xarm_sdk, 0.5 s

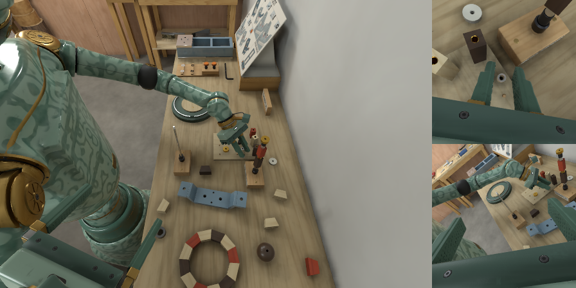R 261 -328 391, 54 77 -33, 73 -63 -28, 110. L 614 -87 44, 31 -59 -75, -88 -47 0, 24. Base. Camera 367 -473 705, 19 56 -81, 95 -32 0
right.set_servo_cartesian([261.3, -328.3, 391.2, -140.3, -64.3, 12.6])
right.set_gripper_position(850)
left.set_servo_cartesian([614.1, -86.8, 43.8, 179.9, -41.6, -61.7])
left.set_gripper_position(187)
base.move(0.0, 0.0, 0.0)

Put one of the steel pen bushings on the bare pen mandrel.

right.set_servo_cartesian([261.1, -327.9, 391.4, -140.3, -64.4, 12.6])
left.set_servo_cartesian([614.5, -86.9, 28.2, 180.1, -41.7, -61.8])
base.move(-0.1, 0.2, 0.0)
